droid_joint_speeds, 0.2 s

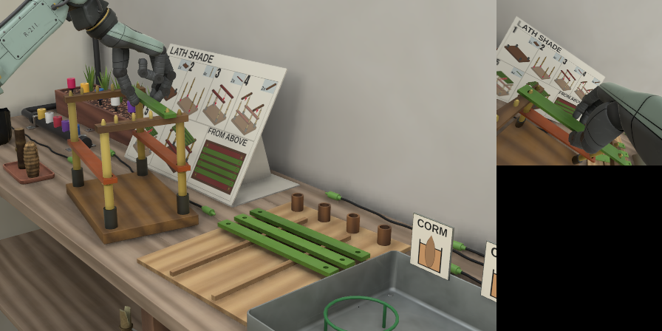R joints -17 37 83 -18 -82 23, 789 170 244, 9 -1 -100, 98 -17 9, 26, tips 19 33 149, 30 78 150, 8 78 150, -13 52 67. Torso joints 756. Base. Camera 109 -1100 585, 56 76 -33, 80 -60 -1

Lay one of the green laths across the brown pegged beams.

[0.00, 0.00, 0.00, 0.00, 0.00, 0.00, 0.71, -0.001, 0.001, 0.000, 0.000, 0.008, 0.000, 0.000, 0.008, 0.000, 0.000, -0.012, 0.032, 0.000, 0.000, 0.000, 0.00]
